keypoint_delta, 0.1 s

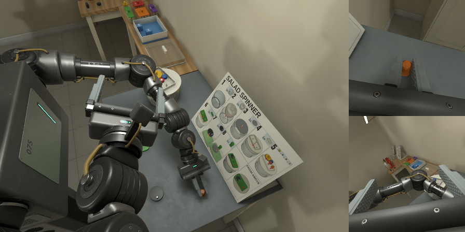R -95 300 288, -2 7 100, 95 31 0, 110. L 92 773 208, 34 57 -74, -91 0 -42, 16. Camera 818, -1 81 59, 100 2 0

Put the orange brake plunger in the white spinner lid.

R499500501501500501501500501 L481477547525500510494500498
